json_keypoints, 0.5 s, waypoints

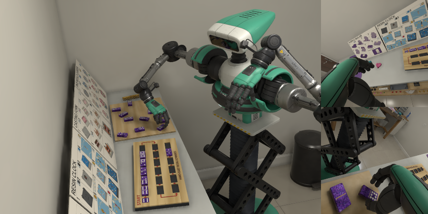R 291 -287 41, -3 3 -100, -27 96 4, 36, tips 15 21 124, 24 72 125, 7 73 125, -10 40 66, -22 39 60. L 340 332 419, 3 -1 -100, -100 -1 -3, 96, tips 15 12 123, 21 -106 124, 4 -106 125, -13 -107 122, -28 -104 102. Base. Camera 1133 1118 992, -46 -76 -46, -84 54 -7
{"right": {"points": [293.9, -290.7, 160.7, 298.5, -314.0, 39.8, 283.2, -259.9, 41.9], "thumb": [15.3, 21.2, 124.1], "index": [23.8, 72.5, 125.4], "middle": [6.5, 72.6, 125.5], "ring": [-9.9, 40.3, 65.8], "little": [-21.7, 39.3, 59.8]}, "left": {"points": [336.4, 332.6, 538.8, 282.1, 331.3, 417.1, 398.0, 332.5, 420.6], "thumb": [15.1, 12.0, 123.1], "index": [21.1, -105.7, 124.2], "middle": [4.0, -106.2, 125.3], "ring": [-12.5, -106.9, 121.5], "little": [-28.1, -104.4, 102.2]}, "base": [0.0, 0.0, 0.000]}

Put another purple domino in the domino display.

{"right": {"points": [295.5, -291.8, 144.7, 300.0, -315.3, 23.8, 285.1, -260.8, 25.9], "thumb": [15.4, 20.4, 124.4], "index": [23.8, 72.2, 125.4], "middle": [6.5, 72.9, 125.5], "little": [-21.3, 39.3, 59.0]}, "left": {"points": [337.0, 332.8, 539.1, 282.7, 331.5, 417.4, 398.6, 332.7, 420.9]}, "base": [0.0, -0.3, 0.000]}
